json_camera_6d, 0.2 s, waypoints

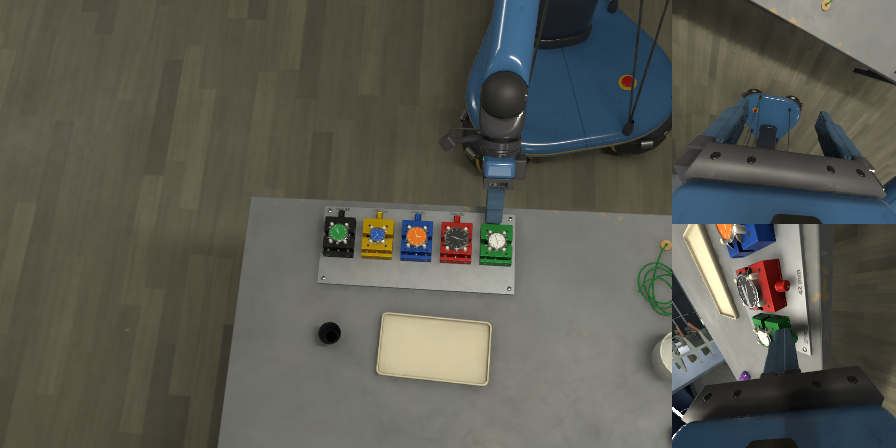R 279 -15 1394, 2 88 48, 14 -47 87, 0. L 595 -206 1247, 9 35 93, -99 16 4, 94. Camera 2218, -11 -34 -94
{"right": {"position": [0.279, -0.015, 1.394], "rotation": [-0.990, -0.048, 0.133, 0.139, -0.473, 0.870], "gripper": 0.000}, "left": {"position": [0.595, -0.206, 1.247], "rotation": [0.133, 0.924, -0.359, -0.987, 0.158, 0.041], "gripper": 0.094}}

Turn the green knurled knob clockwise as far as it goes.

{"right": {"position": [0.271, -0.016, 1.392], "rotation": [-0.990, -0.051, 0.131, 0.139, -0.479, 0.866], "gripper": 0.001}, "left": {"position": [0.593, -0.204, 1.247], "rotation": [0.133, 0.924, -0.357, -0.986, 0.159, 0.043], "gripper": 0.094}}
